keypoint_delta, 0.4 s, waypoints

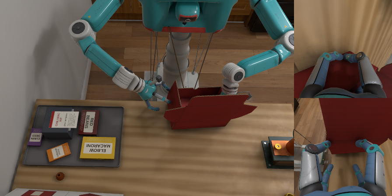R 66 991 592, 74 67 -5, -47 46 -75, 82, tips 0 -47 123, 48 0 123, 0 48 123, -48 0 123. L 341 1057 535, -3 86 -50, 71 -33 -62, 14, tips 0 10 120, 9 0 119, 0 -18 119, -13 0 121. Base. Camera 1899, 0 86 51, 100 0 0

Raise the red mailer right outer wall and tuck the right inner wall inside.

R482500496502498503496503498t500498500i500500500m500499500r500500500 L496505502491503507511494490t500484490i477500482m500517490r529500478 B500500500
